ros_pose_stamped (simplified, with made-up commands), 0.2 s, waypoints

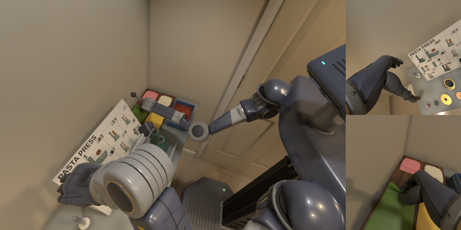R 690 -313 807, 44 -2 -90, -6 -100 -1, 0, tips 16 38 124, 17 54 124, 7 45 64, -10 42 57, -22 41 52. L 537 293 1186, 0 0 -100, -100 0 0, 96, tips 15 12 123, 21 -106 124, 4 -106 125, -13 -107 122, -28 -104 102. Base. Camera 387 378 1603, 8 -66 -74, -96 -26 12
right_pose: {position: {x: 0.6905, y: -0.3130, z: 0.8066}, orientation: {x: 0.974, y: -0.030, z: 0.224, w: 0.003}}
right_gripper: {position: 0.0000}
right_thumb: {thumb_x: 0.0162, thumb_y: 0.0376, thumb_z: 0.1237}
right_index: {index_x: 0.0166, index_y: 0.0543, index_z: 0.1244}
right_middle: {middle_x: 0.0066, middle_y: 0.0448, middle_z: 0.0637}
right_ring: {ring_x: -0.0101, ring_y: 0.0423, ring_z: 0.0566}
right_little: {little_x: -0.0216, little_y: 0.0412, little_z: 0.0516}
left_pose: {position: {x: 0.5372, y: 0.2934, z: 1.1863}, orientation: {x: -0.707, y: 0.707, z: 0.000, w: 0.003}}
left_gripper: {position: 0.0960}
left_thumb: {thumb_x: 0.0151, thumb_y: 0.0120, thumb_z: 0.1231}
left_index: {index_x: 0.0211, index_y: -0.1057, index_z: 0.1242}
left_middle: {middle_x: 0.0040, middle_y: -0.1062, middle_z: 0.1253}
left_ring: {ring_x: -0.0125, ring_y: -0.1069, ring_z: 0.1215}
left_little: {little_x: -0.0281, little_y: -0.1044, little_z: 0.1022}
base: {forward: 0.0000, left: 0.0000, turn_left: 0.000}

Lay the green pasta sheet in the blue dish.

right_pose: {position: {x: 0.6906, y: -0.3113, z: 0.8264}, orientation: {x: 0.974, y: -0.030, z: 0.222, w: 0.008}}
right_thumb: {thumb_x: 0.0152, thumb_y: 0.0396, thumb_z: 0.1237}
right_index: {index_x: 0.0166, index_y: 0.0533, index_z: 0.1244}
right_middle: {middle_x: 0.0066, middle_y: 0.0438, middle_z: 0.0669}
right_ring: {ring_x: -0.0103, ring_y: 0.0414, ring_z: 0.0590}
right_little: {little_x: -0.0207, little_y: 0.0403, little_z: 0.0540}
left_pose: {position: {x: 0.5377, y: 0.2935, z: 1.1863}, orientation: {x: -0.707, y: 0.707, z: 0.000, w: -0.001}}
base: {forward: -0.0001, left: -0.0004, turn_left: 0.000}
